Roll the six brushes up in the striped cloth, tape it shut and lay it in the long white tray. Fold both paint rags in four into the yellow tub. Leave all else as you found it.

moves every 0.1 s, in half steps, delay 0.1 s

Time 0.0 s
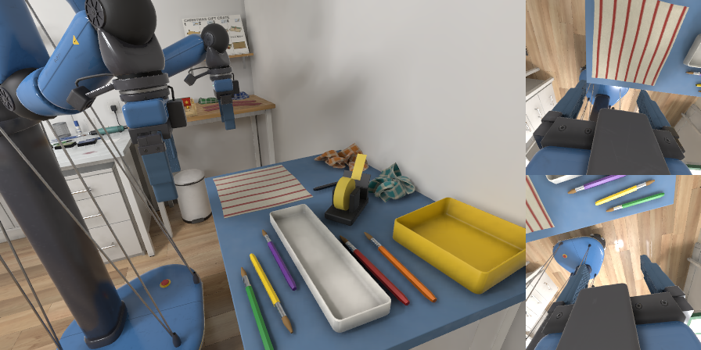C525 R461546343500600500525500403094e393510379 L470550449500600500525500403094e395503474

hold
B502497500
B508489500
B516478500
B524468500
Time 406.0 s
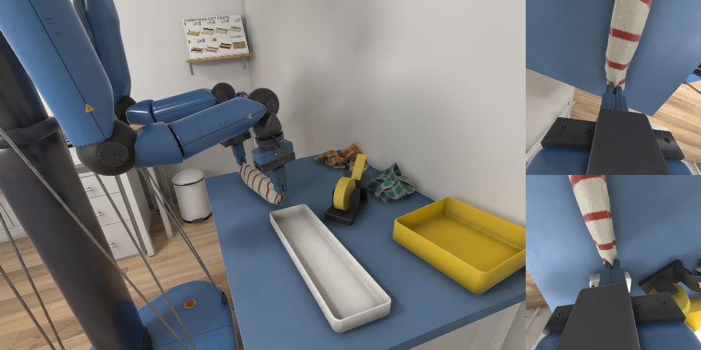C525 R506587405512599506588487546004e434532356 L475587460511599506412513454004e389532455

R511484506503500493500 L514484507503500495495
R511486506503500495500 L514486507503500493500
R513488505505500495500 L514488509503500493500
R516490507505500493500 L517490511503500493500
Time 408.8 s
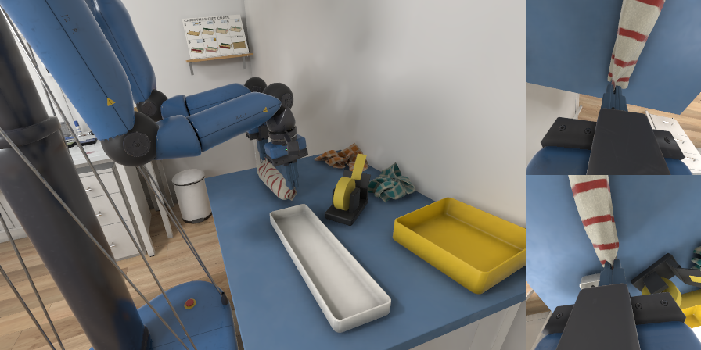C525 R514587408510599503593490534004e441531361 L495588466502600501406502465002e414532457

R502504500499504504500 L513510502497504507500
R502504500499504504500 L510510500499504506500
R500504498499504504500 L510510500499502506500
R500502498499502504500 L511512502497502507500
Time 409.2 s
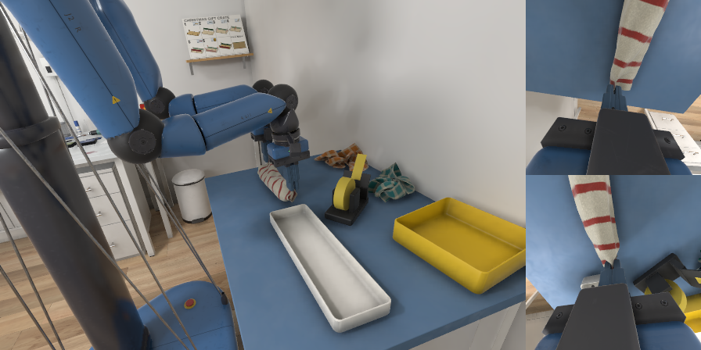C525 R514588408506600502595494532004e444531362 L497590467496600500405496468002e419531458

R502502500499502504500 L509512502497504507500
R502504500499504504500 L509512502499504504500
R500504500499504504500 L509512502499502504500
R500502498499502504500 L509512502497502507500
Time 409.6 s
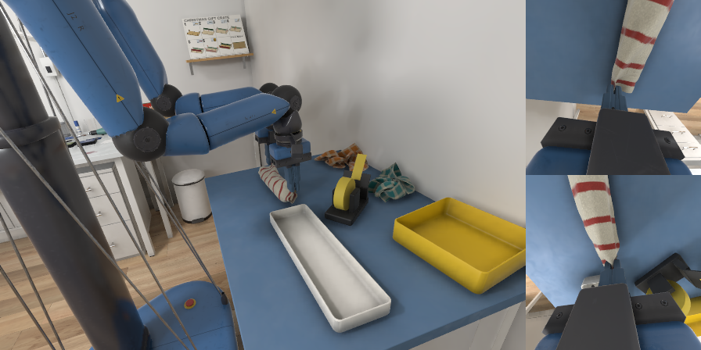C525 R514589408503600501595497530004e445530363 L499593467492600498405492470002e424529458

R502502498499502504500 L508514500497502507500
R502502500498502502500 L506510501499502504500
hold
hold
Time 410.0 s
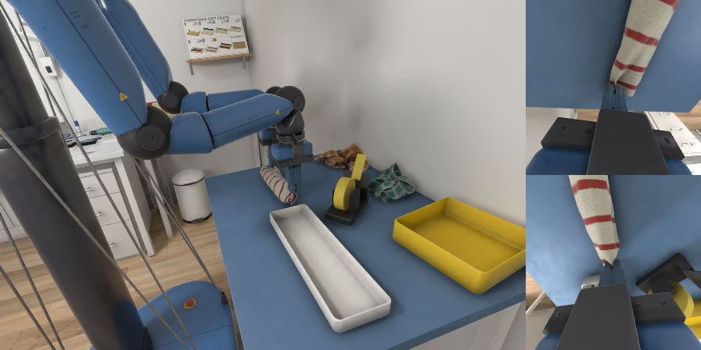C525 R514589408500600500596500528004e447530364 L501596467488599497405487472002e429528459

hold
hold
L500500500
L500500500500500500514
hold
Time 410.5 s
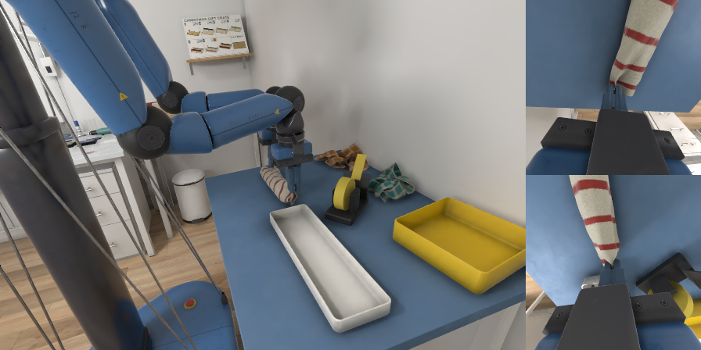C525 R514589408500600500596500528004e447530364 L501596467488599497405487472002e429528459

hold
hold
hold
hold
hold
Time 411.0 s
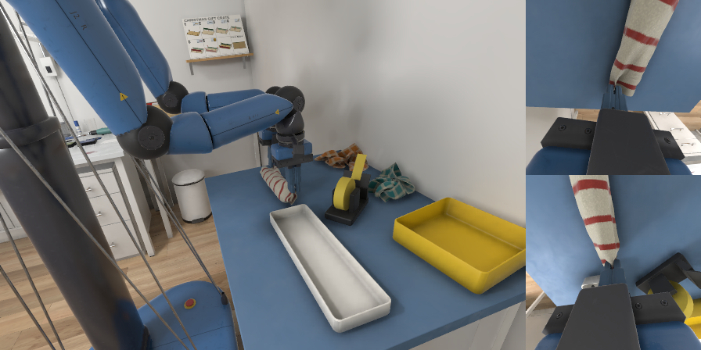C525 R514589408500600500596500528004e447530364 L501596467488599497405487472007e429528459

hold
hold
hold
L500496500500500500503
L500492500500500500506
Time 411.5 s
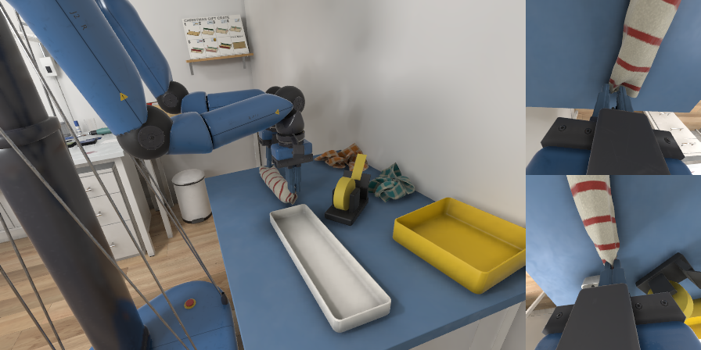C525 R514589408500600500596500528004e447530364 L501596467488599497405487472016e429528459

L500492500
L500494500500500500509
L500494500
L500494498500500500504
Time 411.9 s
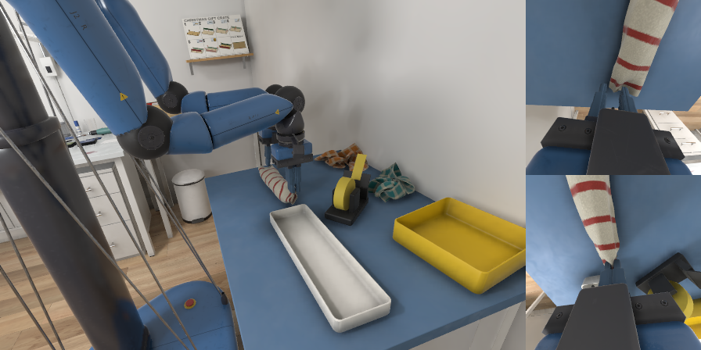C525 R514589408500600500596500528004e447530364 L501594467488599497405487472025e429528459

L498496498
L498496500500500500504
L494498499
L489500498500500498503
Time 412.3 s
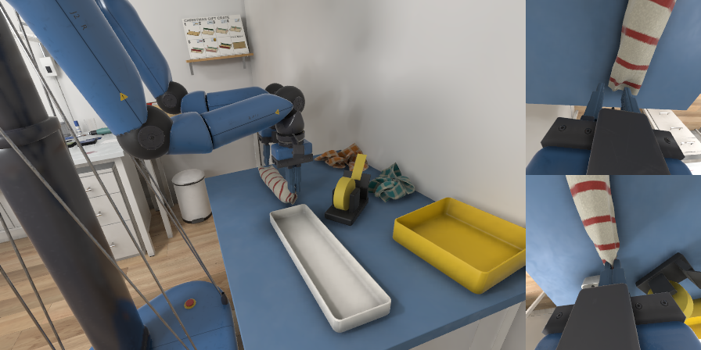C525 R514589408500600500596500528004e447530364 L501593467488599497405487472033e429528459

L487500497502500498500
L485500495
L489500496
L494502499
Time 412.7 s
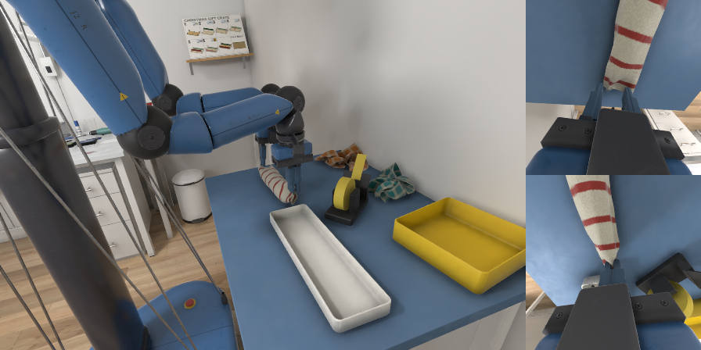C525 R514589408500600500596500528004e447530364 L498593466489599497405489472036e425529458

L498508500
L500512500
L500514500
L498516500
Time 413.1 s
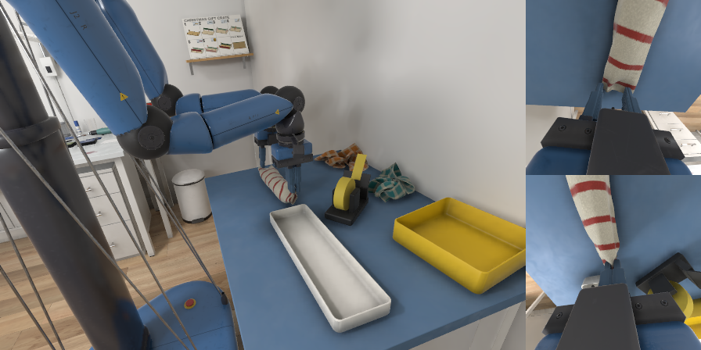C525 R514589408500600500596500528004e447530364 L497595466489599497405489472036e425529458

L498518500
L498518498
L500512498
L500504500
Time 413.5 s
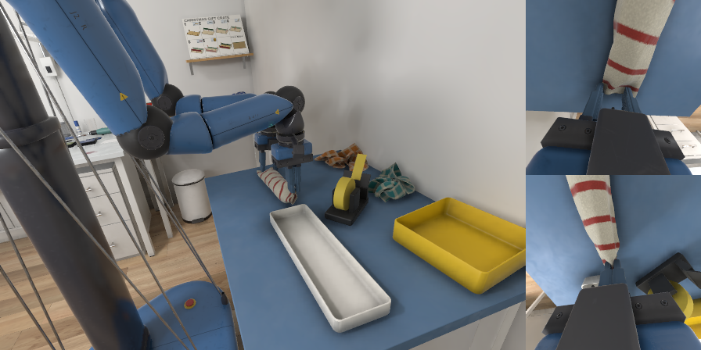C525 R514589408500600500596500528004e447530364 L497599466489599497405489472036e425529458

hold
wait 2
L500504500
L500506500
L500506500
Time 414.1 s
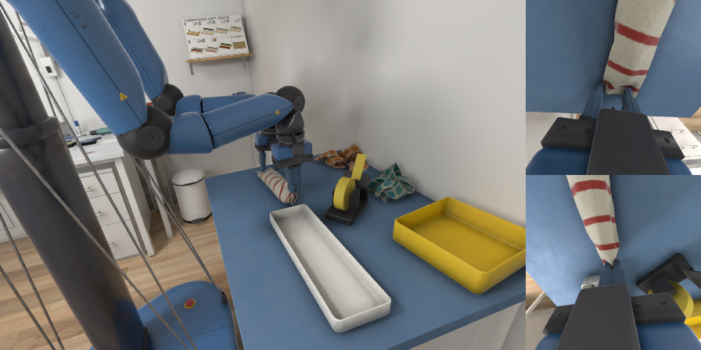C525 R514589408500600500596500528004e447530364 L497600466489599497405489472036e425529458

L498506500500500498496
hold
hold
L498506500500500502500
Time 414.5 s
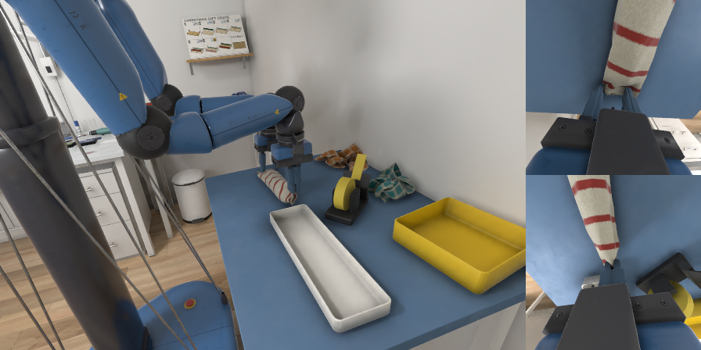C525 R514589407500600500596500528004e447529364 L497600466490599497405490472036e425529458

hold
hold
L496506499500500500496
hold
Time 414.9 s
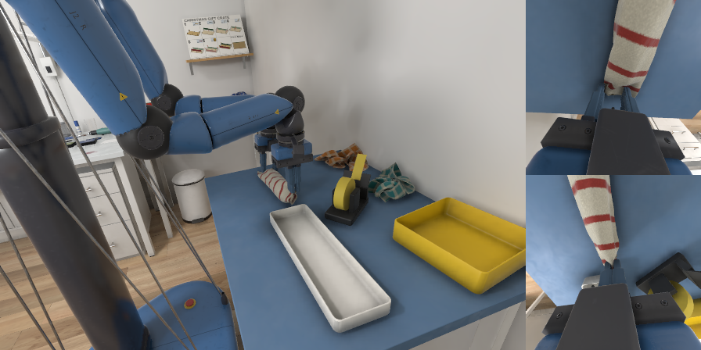C525 R514589407500600500596500528004e447530364 L497600466490599497405489472032e425529458

L496506499500500502496
hold
L496506501500500502496
hold
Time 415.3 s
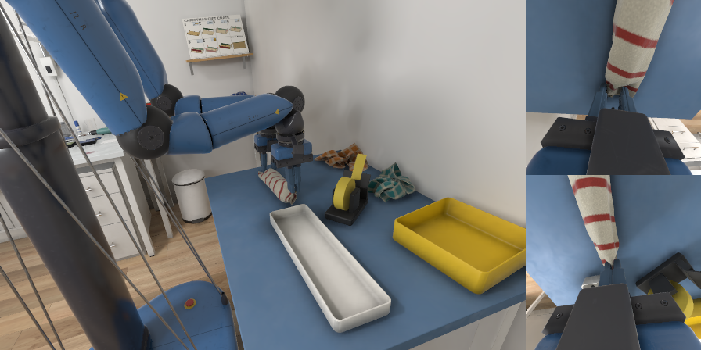C525 R514589408500600500596500528004e447530364 L497600466490599497405489472025e425529458

L496506501500500500495
L496506499
L496506499500500500495
hold
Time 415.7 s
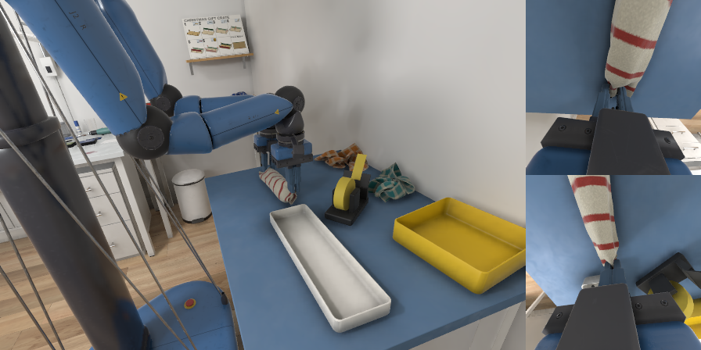C525 R514589407500600500596500528004e447530364 L496600466490599497405489472017e424529458

R500500500 L496508501500500500493
L496508501500500502493
L496506501
hold
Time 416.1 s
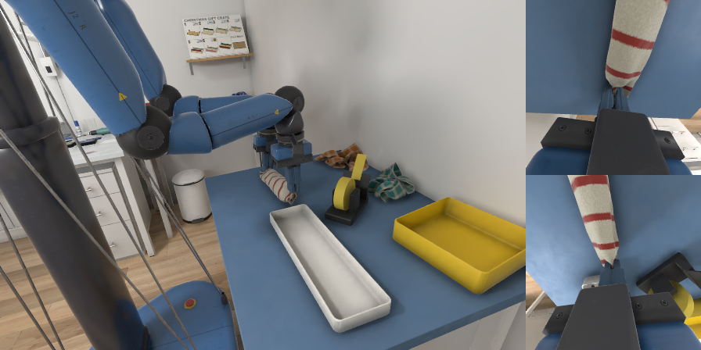C525 R514589407500600500596500528004e447530364 L496600466489599497405489472007e424529458

hold
hold
L496506501
L496504501502500500500
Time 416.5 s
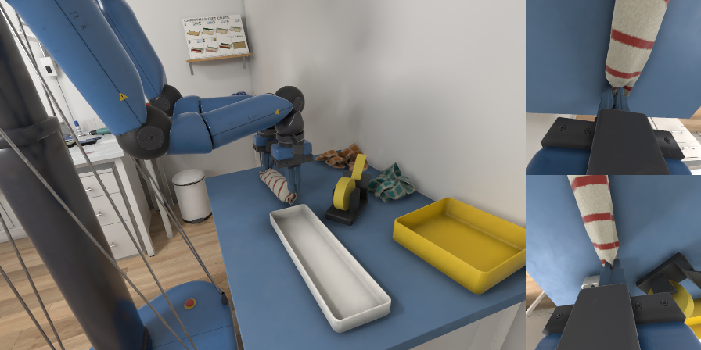C525 R514589407500600500596500528004e447530364 L496600466489599497405489472007e424529458

hold
hold
L498502500
L498500500
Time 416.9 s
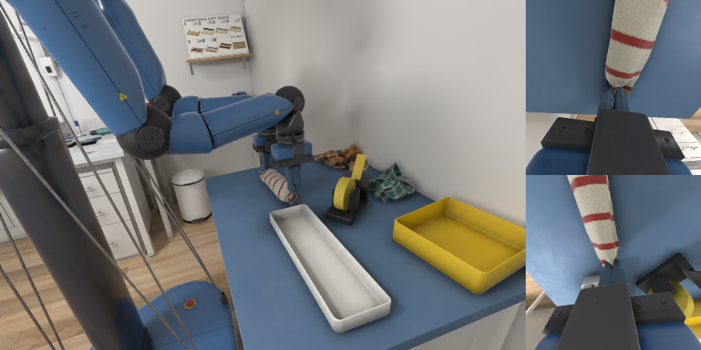C525 R514589408500600500596500528004e447530364 L496600466490599497405489472007e423530458

hold
L498500500
L498498500
L498498502500500498500
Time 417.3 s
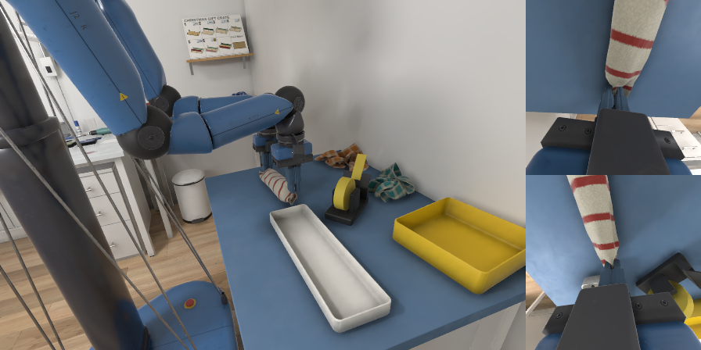C525 R514589408500600500596500528004e447530364 L495600466489599497405489472007e423530458

hold
hold
L500500500
hold
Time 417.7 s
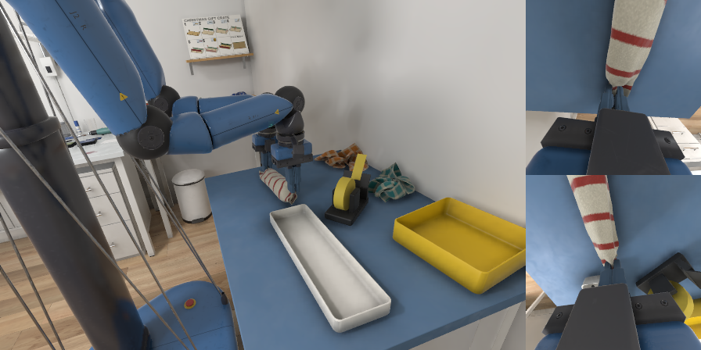C525 R514589408500600500596500528004e447530364 L495600466490599497405490472007e422530458

hold
hold
hold
L500498500502500500500
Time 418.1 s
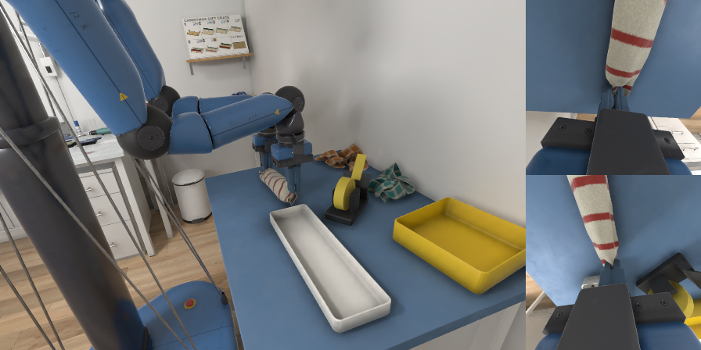C525 R514589408500600500596500528004e447530364 L495600466490599497405490472007e423530458

hold
hold
L500500500500500498500
hold
